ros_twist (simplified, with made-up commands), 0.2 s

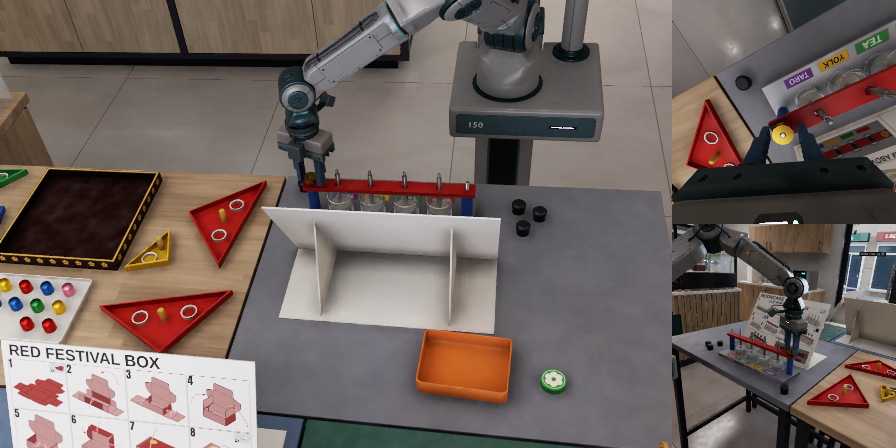R 460 -397 119, 0 0 -100, 34 94 0, 39. Base. Camera 1676 6 1202, -69 -21 -69, -19 98 -10

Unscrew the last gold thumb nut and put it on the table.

twist: {linear: {x: 0.002, y: 0.000, z: 0.000}, angular: {x: 0.00, y: 0.00, z: 0.50}}
gripper: {position: 0.000}
cmd_vel: {linear: {x: 0.000, y: 0.000}, angular: {z: 0.00}}
